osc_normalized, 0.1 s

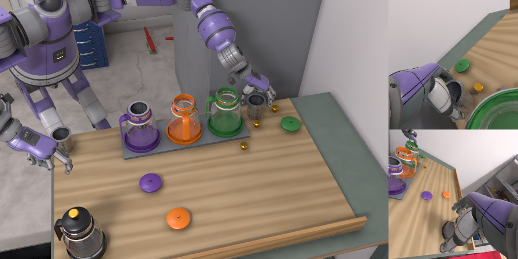R 530 -300 251, 0 0 -100, 82 57 0, 86, tips 15 -4 124, 24 97 125, 6 97 126, -10 40 66. L 642 428 76, 0 0 -100, -71 -71 0, 75, tips 15 -3 124, 24 -93 125, 6 -93 126, -10 -41 66. Base. Camera 1281 -475 1125, -49 46 -74, 68 73 0

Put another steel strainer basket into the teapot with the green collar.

[0.000, 0.000, 0.000, 0.000, 0.000, 0.000, -0.80, 0.000, 0.000, 0.000, 0.000, 0.000, 0.000, 0.000, 0.000, 0.000, 0.000, 0.000, 0.000, 0.000, 0.000, 0.000, 0.000, 0.000, 0.000, -0.36, 0.000, -0.011, 0.000, 0.000, 0.008, 0.000, 0.000, 0.009, 0.000, 0.000, 0.000, 0.000, 0.000, 0.000, 0.000]
